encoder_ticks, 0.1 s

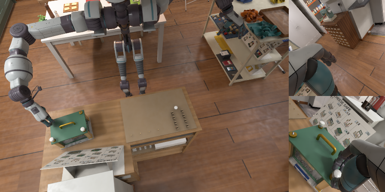R joints 117 85 -106 94 106 -46 -28, 654 -572 185, -2 -1 -100, 86 50 -2, 18, tips 21 38 153, 34 76 155, 9 77 154. L joints 88 136 -63 128 74 -72 69, 267 739 409, 0 1 -100, -38 -92 -1, 119, tips 22 14 152, 30 -130 154, 6 -130 154. Torso joints 489. Base. Camera 1173 58 1210, -52 3 -86, 12 99 -4
3374,3012,847,3123,3256,1520,1725,18,21,38,153,34,76,155,9,77,154,3053,3597,1327,3502,2893,1229,2834,119,22,14,152,30,-130,154,6,-130,154,489,0,0,2048

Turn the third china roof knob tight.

3373,3033,850,3187,3059,1554,2035,4,23,52,149,33,70,153,8,71,152,3053,3597,1327,3502,2893,1229,2835,119,22,14,152,30,-130,154,6,-130,154,489,0,0,2048
